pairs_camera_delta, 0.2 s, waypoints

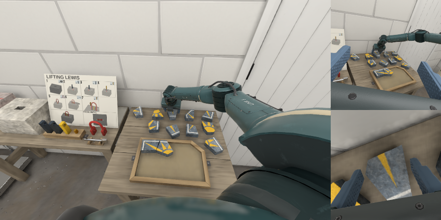R 43 4 858, 9 43 90, 98 13 -16, 76. L -391 83 133, 59 -47 65, 80 37 -46, 110. Base. Head -32 42. Camera 1375, 0 -74 -67

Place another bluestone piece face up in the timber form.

R: position x=+0 y=+5 z=+5 rotation rx=+0.0 ry=+0.0 rz=-0.1 grip=-43 | L: position x=+0 y=+0 z=+0 | base forward=+0 left=+0 turn_left=+0.0 | head pan=+0.2 tilt=+0.0
